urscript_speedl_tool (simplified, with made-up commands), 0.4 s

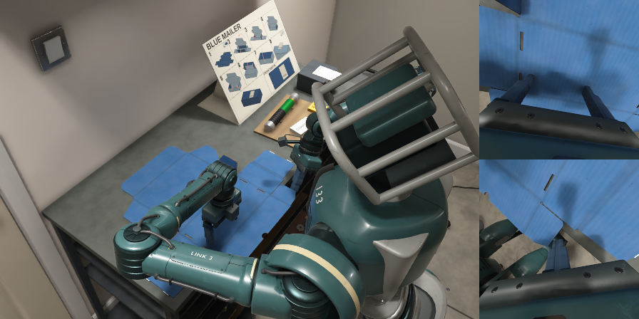R 178 981 869, -27 89 -36, -25 29 92, 0. L -37 964 706, -1 100 1, 59 0 81, 95. Base. Camera 979, 1 70 71, 100 -1 0

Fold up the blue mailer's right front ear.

right: speedl(in_tool([0.070, -0.064, -0.060, 0.06, 0.08, -0.40]), a=5)
right: rq_move(255)
left: speedl(in_tool([0.000, 0.000, 0.000, 0.00, 0.00, 0.00]), a=5)
left: rq_move(33)
set_base([0.000, 0.000, 0.000])
